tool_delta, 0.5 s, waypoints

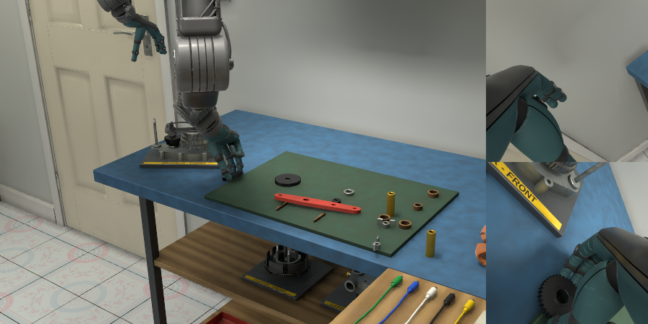R -57 647 1509, 32 92 -22, 30 12 95, 46, tips 15 13 124, 24 74 125, 6 73 125, -10 41 58. L -322 461 2060, 0 100 1, -70 1 -72, 96, tips 15 12 123, 21 -106 124, 4 -106 125, -13 -107 122. Base. Camera 1473, -2 38 92, 100 5 0

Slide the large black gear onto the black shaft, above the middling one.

R505513395494511496486t502526495i498485497m499485495r500501498 L501500500 B500500500
